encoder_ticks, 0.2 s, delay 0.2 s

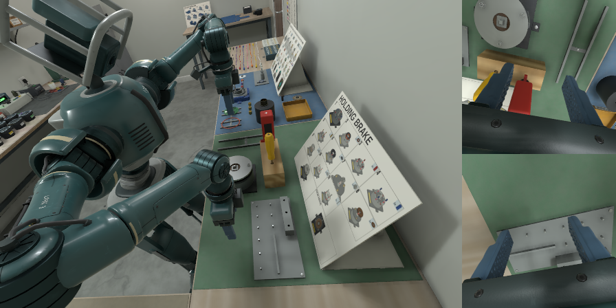R joints 114 53 -121 123 -84 72 -121, 375 -210 123, 0 1 -100, -11 99 1, 70. L joints 116 43 -93 120 -66 94 -96, 349 140 268, -1 0 -100, -12 99 0, 62. Torso joints 423. Base. Camera 526 -527 637, -24 73 -64, 97 14 -20
3341,2651,674,3449,1094,2870,670,70,3364,2541,993,3414,1299,3113,957,62,423,0,0,2048

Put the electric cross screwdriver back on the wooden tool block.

done
